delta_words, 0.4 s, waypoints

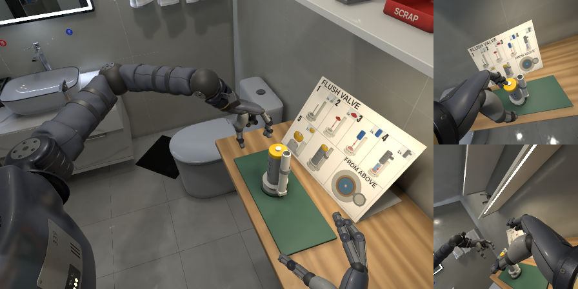R 132 470 249, -40 5 92, 82 -43 38, 96, tips 15 -12 123, 21 106 124, 4 106 125, -13 107 122, -28 104 102. L 70 550 607, 14 96 -24, -87 0 -49, 69, tips 15 -5 124, 24 -89 125, 7 -89 125, -10 -40 66, -21 -39 59. Camera 819, -5 68 73, 100 7 0

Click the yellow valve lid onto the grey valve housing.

R right 0 L left 30 up 13 near 8 tipnear 11 tipright 6 open 1t500501500i500500500m500499500r500500500l500500500
